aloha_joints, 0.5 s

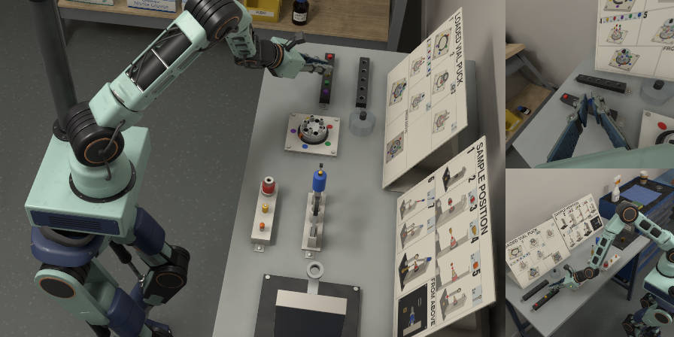R joints -32 48 27 109 37 -40 142, 495 512 93, 68 49 -55, 58 -81 -1, 11. Torso joints 381. Base. Camera 492 -1057 1536, -7 63 -77, 99 13 2
[-0.562, 0.829, 0.470, 1.899, 0.650, -0.705, 2.470, 0.08, 0.381, 0.000, 0.000, 0.000]

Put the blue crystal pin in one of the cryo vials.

[-0.439, 0.685, 0.490, 2.214, 0.649, -0.867, 2.633, 0.00, 0.382, 0.000, 0.000, 0.000]
